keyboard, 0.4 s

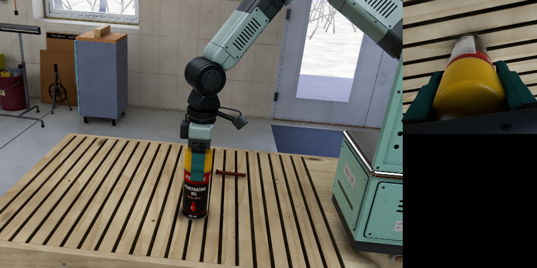R 21 425 802, 0 100 0, -7 0 -100, 66. Camera 550, 3 39 92, 100 -7 0

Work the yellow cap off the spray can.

> d1 r4 w15 k6 j1 x10
